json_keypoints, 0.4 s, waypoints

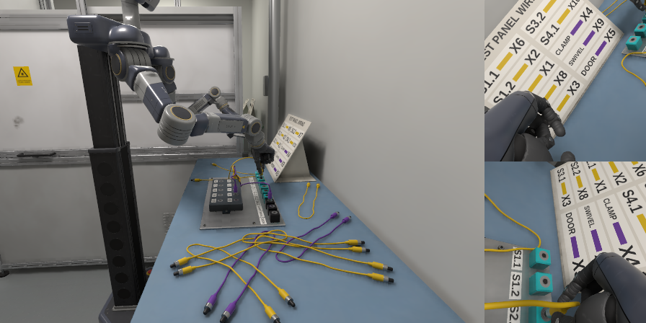R 529 -91 74, 6 -2 -100, 50 87 1, 1, tips 15 35 124, 16 58 125, 6 45 63, -10 43 56, -22 42 51. L 422 291 176, 0 0 -100, -91 42 0, 10, tips 17 -29 106, 17 -65 108, 7 -44 74, -10 -40 66, -21 -39 59. Base. Camera 395 -1159 405, 5 96 -26, 100 -5 -1
{"right": {"points": [522.1, -88.5, 193.8, 524.0, -99.8, 73.9, 534.5, -81.5, 74.2], "thumb": [15.4, 35.5, 123.7], "index": [15.8, 58.0, 125.1], "middle": [6.4, 45.1, 63.0], "ring": [-9.7, 42.6, 55.7], "little": [-22.1, 42.0, 50.8]}, "left": {"points": [421.4, 290.7, 295.5, 408.2, 297.6, 175.5, 435.4, 284.8, 175.6], "thumb": [17.3, -29.3, 106.1], "index": [17.5, -64.8, 107.9], "middle": [6.6, -43.9, 73.8], "ring": [-9.7, -40.1, 65.9], "little": [-21.2, -39.0, 59.3]}, "base": [0.0, 0.0, 0.000]}

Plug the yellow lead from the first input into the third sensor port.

{"right": {"points": [522.3, -88.3, 191.8, 524.4, -99.1, 71.9, 534.3, -81.8, 72.1], "thumb": [17.4, 58.4, 113.7], "index": [20.0, 34.0, 114.2], "middle": [6.4, 45.1, 62.9], "ring": [-9.9, 42.0, 56.3], "little": [-21.5, 41.1, 51.4]}, "left": {"points": [422.9, 290.8, 295.1, 409.3, 297.8, 175.1, 437.1, 284.8, 175.1], "thumb": [17.2, -29.0, 106.0], "index": [17.4, -64.6, 107.9], "middle": [6.6, -44.0, 73.7], "ring": [-9.8, -40.0, 65.9], "little": [-21.3, -39.0, 59.0]}, "base": [-0.3, -0.1, 0.000]}
